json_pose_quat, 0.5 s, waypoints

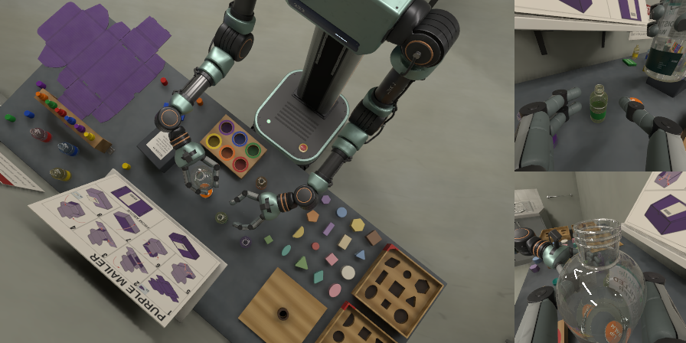R 640 5 205, 32 88 -33, 94 -35 0, 22, tips 0 -22 143, 12 15 144, -12 20 144. L 648 111 108, 74 -62 -28, -64 -77 0, 54, tips 0 36 145, 12 -35 147, -12 -35 147. Base. Camera 659 202 1303, -13 -10 -99, -62 78 0
{"right": {"position": [0.640, 0.005, 0.205], "rotation": [0.331, -0.671, -0.466, -0.472], "gripper": 0.022, "thumb": [0.000, -0.022, 0.143], "index": [0.012, 0.015, 0.144], "middle": [-0.012, 0.020, 0.144]}, "left": {"position": [0.648, 0.111, 0.108], "rotation": [0.206, 0.751, -0.273, 0.564], "gripper": 0.054, "thumb": [0.000, 0.036, 0.145], "index": [0.012, -0.035, 0.147], "middle": [-0.012, -0.035, 0.147]}, "base": [0.000, 0.000, 0.000]}

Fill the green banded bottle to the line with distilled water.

{"right": {"rotation": [0.330, -0.672, -0.467, -0.471], "gripper": 0.007, "thumb": [0.000, -0.006, 0.138], "index": [0.012, 0.006, 0.142], "middle": [-0.012, 0.008, 0.141]}, "left": {"position": [0.674, 0.088, 0.071], "gripper": 0.042, "thumb": [0.000, 0.028, 0.144], "index": [0.012, -0.029, 0.146], "middle": [-0.012, -0.029, 0.146]}}
